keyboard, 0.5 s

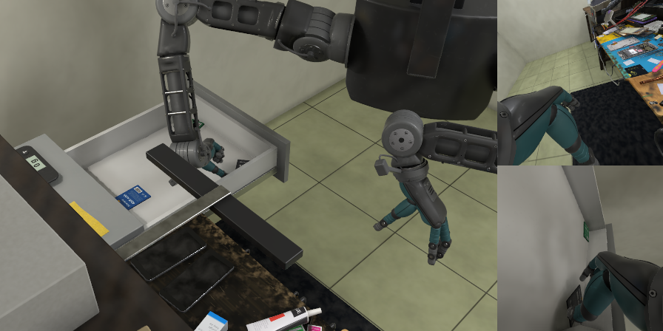R -69 1043 1179, 61 77 19, -31 1 95, 36, tips 15 12 124, 15 83 125, 6 43 75, -10 40 66. L 309 835 727, -26 96 -7, -82 -19 53, 96, tips 15 12 123, 21 -106 124, 4 -106 125, -13 -107 122. Base. Camera 1084, 0 66 75, 100 0 0

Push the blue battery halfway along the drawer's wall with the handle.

R> a87 r13 s37 k4 q19 j5 z4
